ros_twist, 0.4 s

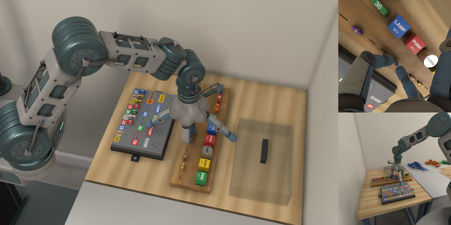R 555 151 850, 6 0 -100, 0 -100 0, 13, tips 0 -16 157, 124 0 138, 0 16 157, -124 0 139. Base. Camera 675 -619 1833, -15 64 -75, 97 24 1

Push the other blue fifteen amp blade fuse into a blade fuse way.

twist: {linear: {x: -0.001, y: -0.001, z: -0.008}, angular: {x: 0.00, y: 0.00, z: 0.00}}
gripper: {position: 0.012}
thumb: {thumb_x: 0.000, thumb_y: 0.005, thumb_z: 0.000}
index: {index_x: 0.000, index_y: 0.000, index_z: 0.000}
middle: {middle_x: 0.000, middle_y: -0.007, middle_z: 0.000}
ring: {ring_x: 0.000, ring_y: 0.000, ring_z: 0.000}
cmd_vel: {linear: {x: 0.000, y: 0.000}, angular: {z: 0.000}}
